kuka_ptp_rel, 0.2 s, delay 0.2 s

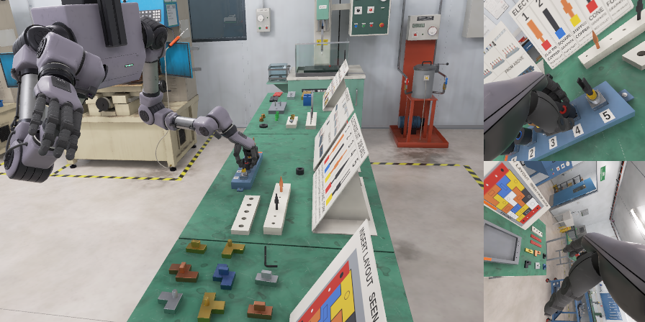R joints 25 32 122 -7 -104 -1, 483 -507 444, 3 -58 -82, 95 -23 19, 96, tips 15 -12 123, 26 105 124, 5 106 125, -16 106 122, -40 102 103. L joints -24 10 115 -10 -58 34, 343 350 62, 0 0 -100, -91 -41 0, 28, tips 14 -26 125, 22 -69 126, 5 -68 126, -11 -40 66, -27 -37 59. Torso joints 613. Base. Camera 1120 -871 666, -51 78 -38, 85 53 -6

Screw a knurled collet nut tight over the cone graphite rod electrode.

R: PTP_REL {A1 0.07, A2 0.09, A3 -0.09, A4 0.07, A5 0.05, A6 0.00}
L: PTP_REL {A1 -0.53, A2 10.41, A3 0.19, A4 22.26, A5 3.54, A6 -22.39}
L: GRIP(10.0)
L: SET_thumb({thumb_x 0.2, thumb_y -9.4, thumb_z -2.9})
L: SET_index({index_x -1.0, index_y 5.7, index_z -0.9})
L: SET_middle({middle_x 0.0, middle_y 4.9, middle_z -1.2})
L: SET_ring({ring_x 0.0, ring_y -0.1, ring_z -1.7})
L: SET_little({little_x 0.0, little_y 0.0, little_z -1.8})
